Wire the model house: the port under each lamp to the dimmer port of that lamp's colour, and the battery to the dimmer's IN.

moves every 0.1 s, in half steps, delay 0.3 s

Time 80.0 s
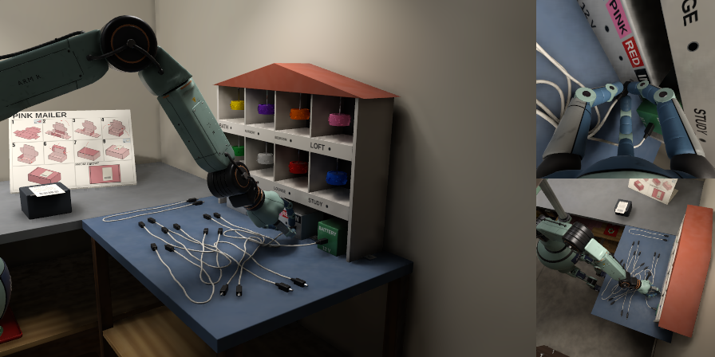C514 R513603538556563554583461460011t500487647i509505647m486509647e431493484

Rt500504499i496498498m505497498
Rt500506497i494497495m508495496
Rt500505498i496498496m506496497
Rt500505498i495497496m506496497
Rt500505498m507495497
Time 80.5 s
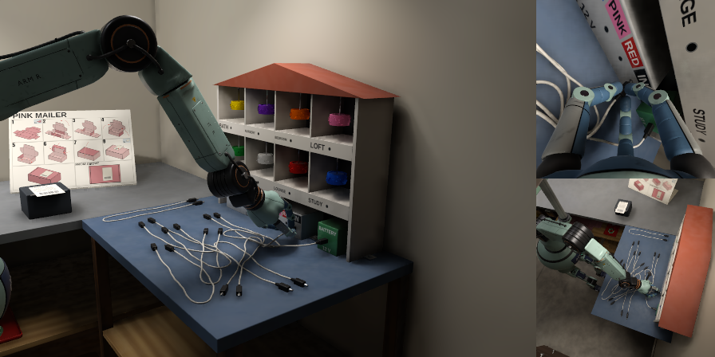C514 R513603538556563555583461460007t500488646i505503646m487508646e431493484

Rt500506497i495497497m508495496
hold
hold
R499502502503504499500t500507497m508494496
R498502504504510497500i494496497m509493495
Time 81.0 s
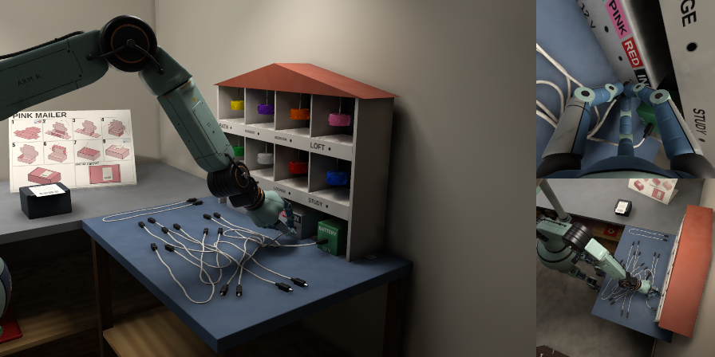C514 R513603538556563555583461460006t500488646i504503645m487508646e431493484

R497500505502512496500i496497498m508494495
R497500505502510496500t500508496i495497497m509493494
R500502504505510496500i494496497m510492494
R500502504505510496500t500509495i494496496m511492493
hold
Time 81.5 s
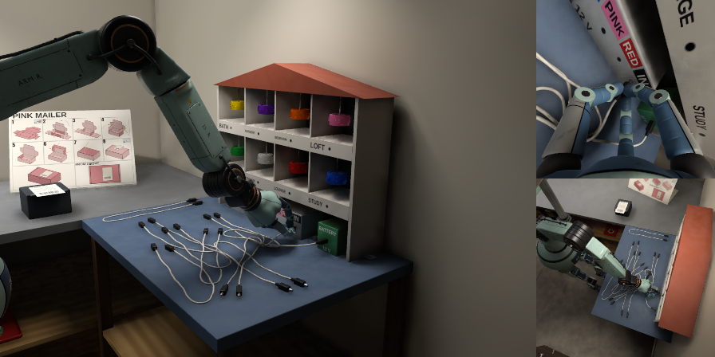C514 R512603539562560551578460452005t500488646i504502645m488508646e430493486

R501500503500502500500
Ri495496497
hold
hold
R505502498500490500500
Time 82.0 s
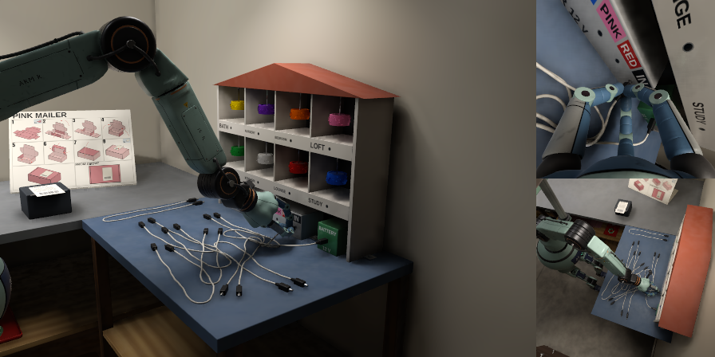C514 R512603539565558550576460449004t500488646i504502645m488508646e430493487

R506502497500484500500
R504502500500496500500
R501502507500512500500i495497497m510491493
R498500512500524500500
R498502512500524500500
R503502506500506500500t500509495i496497498m510491494
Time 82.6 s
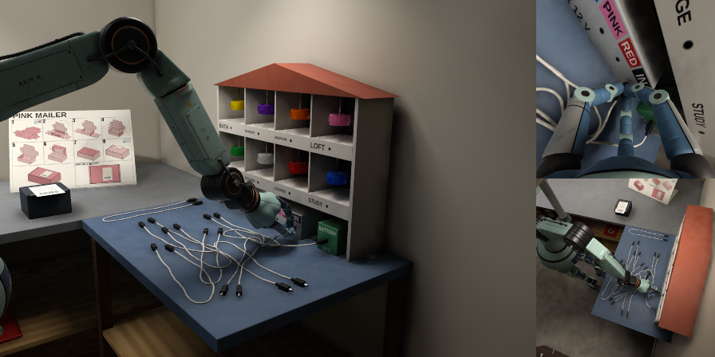C514 R512603539564558551577459450004t500488646i504502645m488508646e430493487

R510502499500484500500
R513502493500472500500
R513502493500472500500
R508502502500494500500
R503502511500516500500
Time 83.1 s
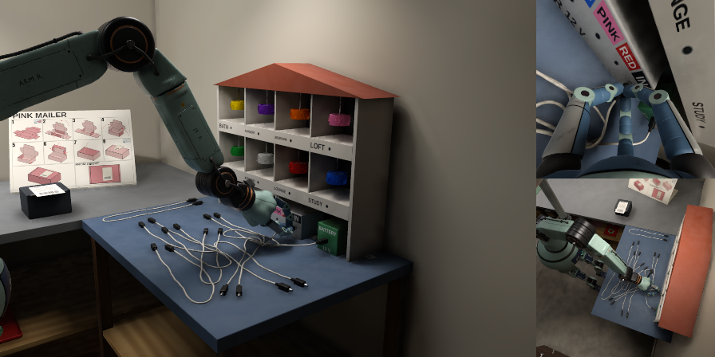C514 R512603539565558550576459449004t500488646i503502644m487507645e431493486

R499502515500528500500
R499504515500526500500
R504504509500506500500
R511502501500486500500
R510502499500484500500
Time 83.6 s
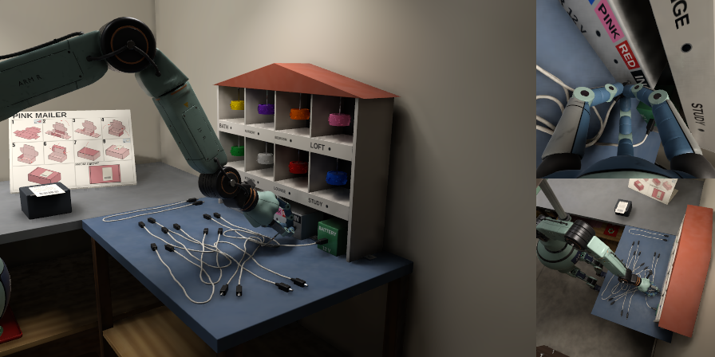C514 R512603540568558545572459443004t500488645i503502644m487507645e429493489

R509504500
hold
hold
hold
Rt500515492i493496496m517489489
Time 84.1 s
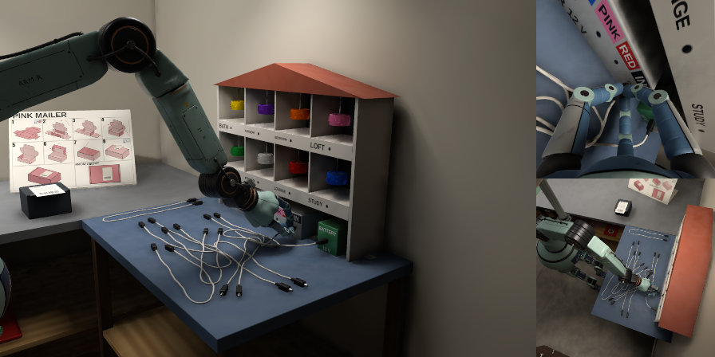C514 R513603539565558550576459449004t500488645i503501644m487507645e430493487

R507502504500498500500t500517491i491495495m519487488
R511502501500488500500i491494494m519487487
R512502499500482500500t500517490
R510504503500496500500
R503504511500516500500
R500504516500526500500
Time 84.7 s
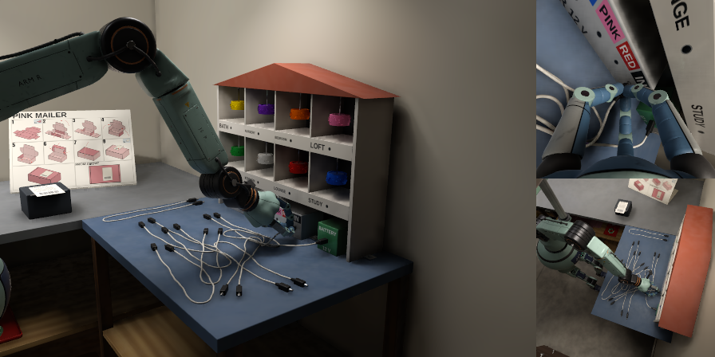C514 R513603539562558553579459453003t500488645i503501644m488507645e431494485

R501506514500526500500
R507506508500506500500i492495495m518486487
R512504502500482500500
R515504497500472500500
R515506497499474502500
